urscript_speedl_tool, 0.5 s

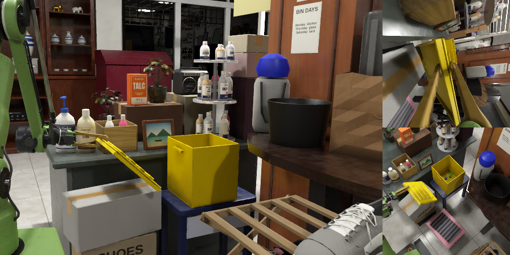R -372 344 1543, 88 19 44, 16 -98 10, 18. Camera 1158, 0 17 98, 100 -2 0

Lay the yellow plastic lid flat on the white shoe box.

speedl(in_tool([0.001, -0.134, -0.067, 0.17, 0.00, 0.01]), a=5)
rq_move(255)
